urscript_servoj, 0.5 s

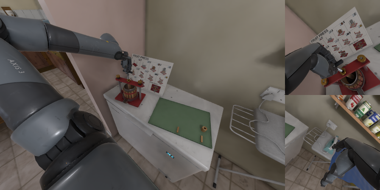R joints 6 75 32 125 79 -97 28, 467 -413 364, 0 0 -100, 100 0 0, 96, tips 17 -13 122, 29 106 123, 6 107 125, -18 107 121. L joints 27 132 -43 117 102 -33 36, 489 529 264, 0 -3 -100, -95 -31 1, 10, tips 17 -32 123, 25 -59 125, 6 -59 124, -14 -43 56. Torso joints 684. Base. Head 42 43. Camera 112 55 594, 54 48 -69, 67 -75 0
servoj([0.0993, 1.3159, 0.5623, 2.1745, 1.3750, -1.6979, 0.4804]) # right
rq_move(0) # right
set_thumb([0.017, -0.013, 0.122]) # right
set_index([0.029, 0.106, 0.123]) # right
set_middle([0.006, 0.107, 0.125]) # right
set_ring([-0.018, 0.107, 0.121]) # right
servoj([0.4706, 2.3092, -0.7452, 2.0469, 1.7866, -0.5834, 0.6230]) # left
rq_move(228) # left
set_thumb([0.017, -0.032, 0.123]) # left
set_index([0.025, -0.059, 0.125]) # left
set_middle([0.006, -0.059, 0.124]) # left
set_ring([-0.014, -0.043, 0.056]) # left
set_torso([0.684])
set_base([0.000, 0.000, 0.0000])
set_head([0.7280, 0.7560])

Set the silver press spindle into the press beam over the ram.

servoj([0.4433, 2.3094, -0.7587, 2.0646, 1.7308, -0.5371, 0.6760]) # left
rq_move(255) # left
set_thumb([0.020, -0.050, 0.117]) # left
set_index([0.024, -0.048, 0.121]) # left
set_middle([0.006, -0.052, 0.121]) # left
set_ring([-0.013, -0.043, 0.056]) # left
set_base([0.000, 0.000, -0.0002])
